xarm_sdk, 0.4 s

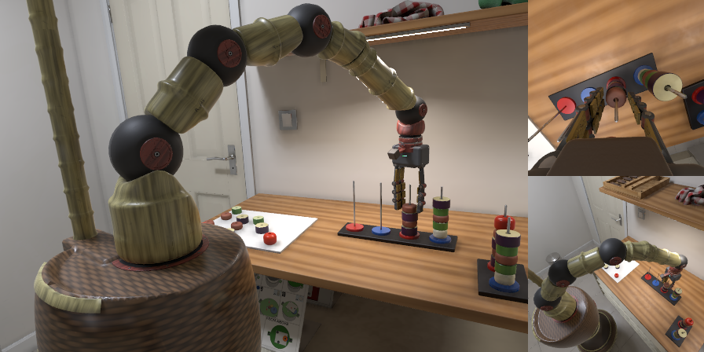R 744 -223 114, 0 0 -100, -18 -98 0, 50. Base. Camera -320 -594 482, 73 65 -23, 65 -76 -8
arm.set_servo_cartesian([743.9, -222.8, 114.3, -180.0, 0.0, -10.6])
arm.set_gripper_position(320)
base.move(0.0, 0.0, 0.0)

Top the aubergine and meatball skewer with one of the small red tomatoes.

arm.set_servo_cartesian([743.9, -222.9, 156.2, -180.0, -0.1, -10.6])
